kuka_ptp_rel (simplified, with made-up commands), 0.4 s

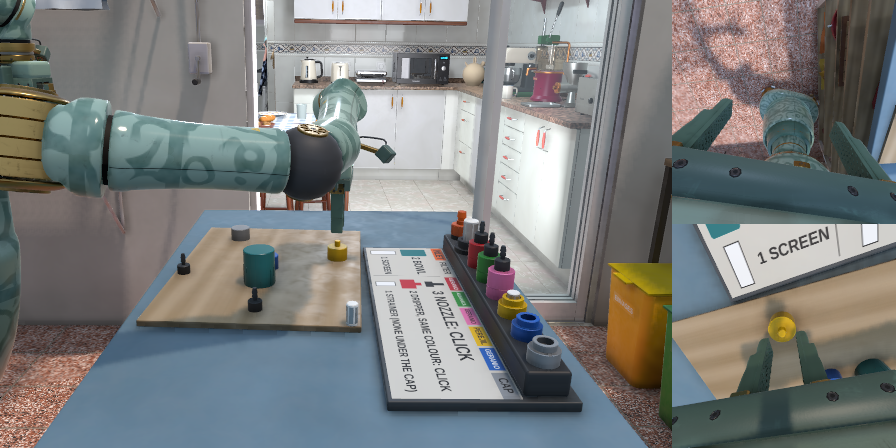R joints 85 56 -64 74 -145 124 48, 563 -433 79, 0 1 -100, -97 -25 0, 28. L joints 128 35 -95 108 153 -115 111, 440 130 231, 0 0 -100, 0 -100 0, 110. Torso joints 267. Base. Camera -382 -745 384, 91 30 -30, 32 -95 1

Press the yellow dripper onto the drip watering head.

R: PTP_REL {A1 -0.46, A2 -0.49, A3 0.08, A4 -0.35, A5 0.02, A6 -0.63, A7 0.43}
L: PTP_REL {A1 -0.03, A2 0.06, A3 0.00, A4 0.02, A5 -0.02, A6 0.00, A7 -0.04}
